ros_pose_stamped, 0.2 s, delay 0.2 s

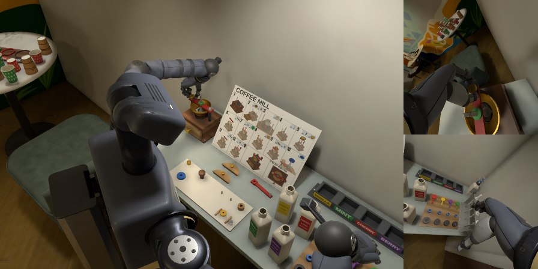R 441 -329 1140, 0 0 -100, 100 0 0, 96, tips 15 -12 123, 21 106 124, 4 106 125, -13 107 122, -28 104 102. L 440 634 966, 0 0 -100, 57 -82 0, 21, tips 16 -29 124, 24 -64 126, 6 -65 125, -10 -40 66, -21 -39 60. Base. Camera -23 -544 1939, 28 66 -70, 91 -41 -1
right_pose: {position: {x: 0.4409, y: -0.3292, z: 1.1397}, orientation: {x: -0.707, y: -0.707, z: 0.000, w: 0.001}}
right_gripper: {position: 0.0960}
right_thumb: {thumb_x: 0.0149, thumb_y: -0.0120, thumb_z: 0.1231}
right_index: {index_x: 0.0211, index_y: 0.1056, index_z: 0.1242}
right_middle: {middle_x: 0.0039, middle_y: 0.1063, middle_z: 0.1253}
right_ring: {ring_x: -0.0125, ring_y: 0.1067, ring_z: 0.1216}
right_little: {little_x: -0.0281, little_y: 0.1044, little_z: 0.1022}
left_pose: {position: {x: 0.4398, y: 0.6344, z: 0.9663}, orientation: {x: 0.954, y: 0.299, z: 0.000, w: 0.001}}
left_gripper: {position: 0.0211}
left_thumb: {thumb_x: 0.0155, thumb_y: -0.0287, thumb_z: 0.1243}
left_index: {index_x: 0.0241, index_y: -0.0643, index_z: 0.1257}
left_middle: {middle_x: 0.0060, middle_y: -0.0654, middle_z: 0.1250}
left_ring: {ring_x: -0.0099, ring_y: -0.0403, ring_z: 0.0659}
left_little: {little_x: -0.0213, little_y: -0.0390, little_z: 0.0595}
base: {forward: 0.0000, left: 0.0000, turn_left: 0.000}

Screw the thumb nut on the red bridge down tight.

right_pose: {position: {x: 0.4405, y: -0.3292, z: 1.1399}, orientation: {x: -0.707, y: -0.707, z: 0.000, w: 0.000}}
left_pose: {position: {x: 0.4395, y: 0.6339, z: 0.9659}, orientation: {x: 0.999, y: -0.049, z: 0.000, w: 0.001}}
left_gripper: {position: 0.0032}
left_thumb: {thumb_x: 0.0161, thumb_y: -0.0440, thumb_z: 0.1199}
left_index: {index_x: 0.0229, index_y: -0.0571, index_z: 0.1236}
left_middle: {middle_x: 0.0060, middle_y: -0.0602, middle_z: 0.1229}
left_ring: {ring_x: -0.0099, ring_y: -0.0403, ring_z: 0.0629}
left_little: {little_x: -0.0203, little_y: -0.0390, little_z: 0.0565}
